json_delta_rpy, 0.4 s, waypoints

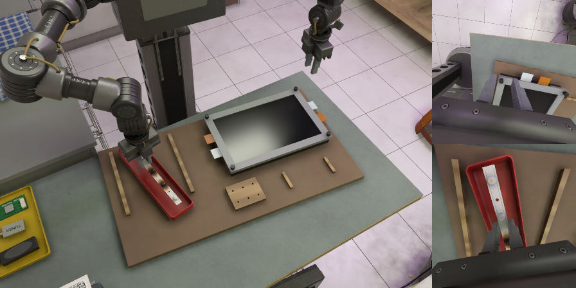R 479 -250 68, 0 0 -100, -28 96 0, 17. L 391 378 149, 0 0 -100, 100 -2 0, 30. Base. Camera 1171 -296 1053, -55 22 -81, 39 92 -1

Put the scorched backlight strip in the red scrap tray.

{"right": {"position": {"x": 0.5, "y": 0.9, "z": -24.2}, "grip": 0.00}, "left": {"position": {"x": 0.5, "y": -0.3, "z": -0.6}, "rotation": {"roll": 0.0, "pitch": 0.2, "yaw": 0.4}}, "base": {"forward": -0.1, "left": 0.0, "turn_left": 0.0}}
